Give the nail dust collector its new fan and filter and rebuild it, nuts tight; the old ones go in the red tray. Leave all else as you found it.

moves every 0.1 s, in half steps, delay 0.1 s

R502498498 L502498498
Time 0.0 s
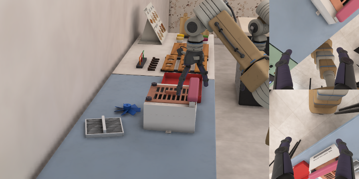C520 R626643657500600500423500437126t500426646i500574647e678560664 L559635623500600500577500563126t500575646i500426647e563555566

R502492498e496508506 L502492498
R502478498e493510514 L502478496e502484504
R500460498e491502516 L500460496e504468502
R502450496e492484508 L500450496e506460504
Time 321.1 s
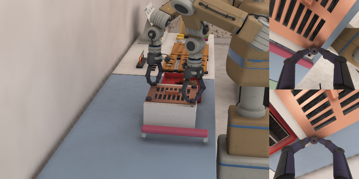C520 R528664722500600500448500414027t500478645i500522646e568570752 L566664667500600500580500560026t500522646i500479646e551555631

R502498500500390500500 L502498500500390502500i500498501
R504498500500388500500e500494492 L504496500500388500500e494510494
R504496500500390500500e500502502 L502498498500390500500i500499500
R502498502500390500500e500502500 L502498500500390500500
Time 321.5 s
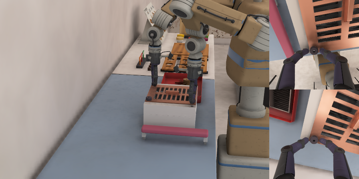C520 R528663722500600500529500404031t500476646i500523647e568567751 L566663668500600500510500600030t500524646i500477647e550557630

R502498500500388500500e500502498 L502498500500388500500
R504496498500390500500e498508498 L502496500500390500500
R504496500500390500500 L502498498500390500500
R502498500500390500500e500498494 L504498500500390500500
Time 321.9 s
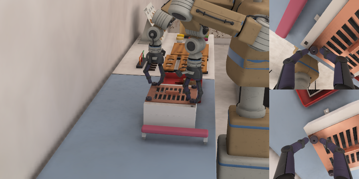C520 R528663722500600500591500458031t500476646i500523647e568566751 L566663668500600500432500573030t500524646i500477646e548560629

R502498500500390500500e498508496 L502498500500390500500
R504498500500390500500e498510500 L502498500500390500500
R504498500500388500500e500502500 L502498500500388500500
R502496500500388500500e500502500 L502498500500388500500
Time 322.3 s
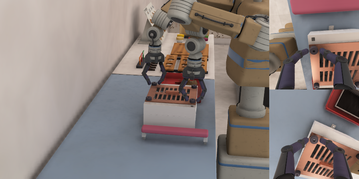C520 R528664722500600500592500539031t500476646i500523647e568567751 L566664668500600500400500499030t500524646i500477646e547563628

R502496500500390500500e498506496 L504496500500390500500
R504498500500388500500 L502496498498388500500
R504498500500390502500e500500498 L502498500500390500500
R502496500500392500500e498508502 L504500500500392500500e496510494
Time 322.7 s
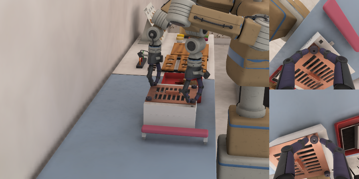C520 R528663722500600500532500595031t500476646i500523647e568566751 L566663668500600500434500425030t500524646i500477646e546566627

R502496500500388500500e498508498 L504498500500388500500
R502498500500386500500 L502496500500386500500
R504498500500390500500t500505500i500494500 L502498498500390500500t500496500i500504500
R504496498500390500500 L502498498500390500500
